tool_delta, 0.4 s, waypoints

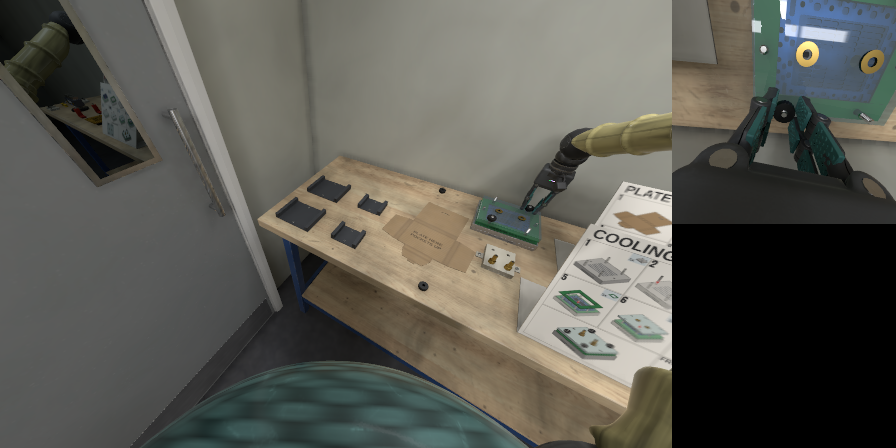R 709 517 630, 0 100 1, -72 -1 69, 25. Base. Camera 596, 0 70 72, 100 0 0

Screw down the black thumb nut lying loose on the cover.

R501500500500500520490
